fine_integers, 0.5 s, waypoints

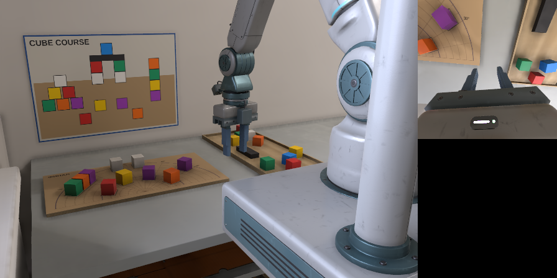R 476 19 81, 1 0 -100, 18 -98 0, 44. Base. Camera -318 469 382, 87 -41 -29, -43 -90 -1
47579,1875,8146,31269,2844,136,4394,0,0,0

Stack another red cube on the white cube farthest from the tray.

44051,-14634,5748,31345,-185,108,4394,3,0,1
